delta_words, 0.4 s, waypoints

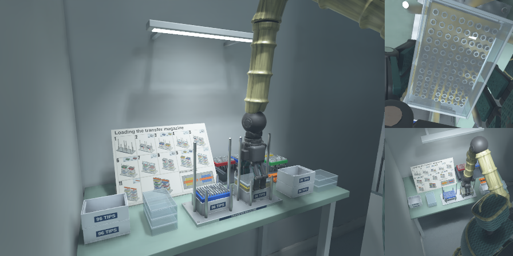R 225 348 751, 1 100 0, 40 0 -92, 81. Base. Camera 423, 0 18 98, 100 0 0

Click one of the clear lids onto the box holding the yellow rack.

R down 6 tipaway 0 close 13 B500500500
